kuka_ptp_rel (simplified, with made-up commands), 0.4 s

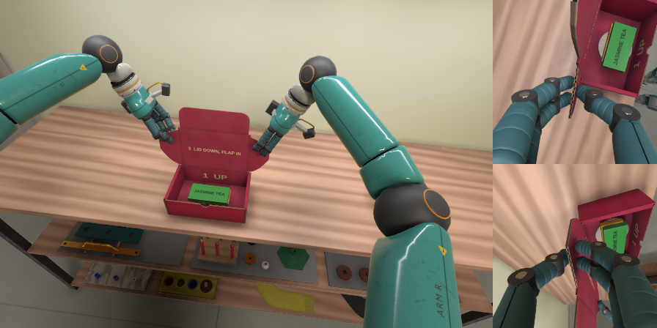R joints 112 52 -53 60 98 -91 -131, 668 -135 167, 8 39 -92, -97 23 2, 2, tips 0 -11 146, 12 8 147, -12 8 148. L joints 120 52 -69 57 -69 85 -135, 673 123 168, 7 -41 -91, -98 -20 2, 0, tips 0 9 146, 12 -8 147, -12 -8 148. Torso joints 352. Base. Camera 174 -112 578, 71 2 -70, 9 -99 6

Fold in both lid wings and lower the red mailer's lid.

R: PTP_REL {A1 -1.17, A2 2.05, A3 0.50, A4 6.32, A5 -0.90, A6 1.64, A7 20.67}
R: GRIP(0.0)
R: SET_thumb({thumb_x 0.0, thumb_y 11.7, thumb_z -7.7})
R: SET_index({index_x 0.0, index_y -14.0, index_z -5.7})
R: SET_middle({middle_x 0.0, middle_y -8.1, middle_z -5.5})
L: PTP_REL {A1 0.27, A2 2.53, A3 -1.17, A4 6.34, A5 -0.63, A6 -2.73, A7 20.66}
L: GRIP(0.0)
L: SET_thumb({thumb_x 0.0, thumb_y -13.6, thumb_z -6.4})
L: SET_index({index_x 0.0, index_y 10.3, index_z -4.8})
L: SET_middle({middle_x 0.0, middle_y 11.6, middle_z -6.6})
